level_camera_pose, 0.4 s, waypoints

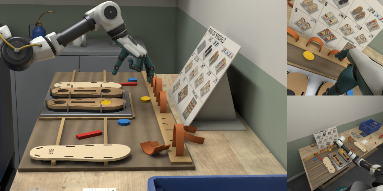R -29 395 1558, -12 99 6, 99 13 -9, 96, tips 15 -12 123, 24 106 124, 6 106 125, -10 40 66, -22 38 59. Base. Camera 525, 1 29 96, 100 -3 0
R493599639488599506599513491096t500500500i500500500m500500500r500500500l500500500 B500500500

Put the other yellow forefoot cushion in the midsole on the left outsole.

R493599640488599506599512491096t500500501 B580544469
